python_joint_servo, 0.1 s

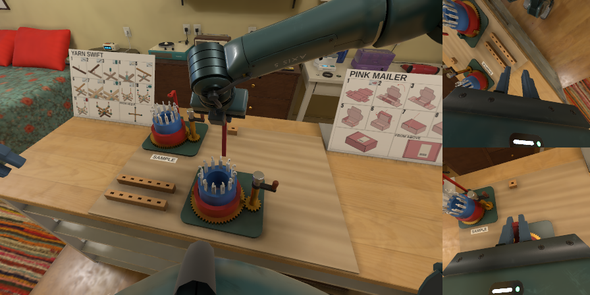R joints 121 15 -115 105 -102 77 107, 514 -58 240, 59 -19 -79, -30 -95 0, 11. L joints 115 85 -101 106 -64 92 40, 383 367 247, 4 -39 -92, -26 88 -39, 24. Torso joints 396. Base. Head -6 43. Camera 112 -8 509, 73 -7 -68, -10 -100 0
right.servo_j([2.120, 0.262, -2.008, 1.825, -1.775, 1.338, 1.866])
right.gripper.move(0.011)
left.servo_j([2.013, 1.480, -1.760, 1.844, -1.109, 1.602, 0.690])
left.gripper.move(0.024)
torso.move(0.396)
base.move(0.000, 0.000, 0.000)
head.move(-0.099, 0.749)

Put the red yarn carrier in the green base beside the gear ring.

right.servo_j([2.099, 0.260, -2.024, 1.838, -1.809, 1.326, 1.892])
right.gripper.move(0.000)
head.move(-0.097, 0.750)
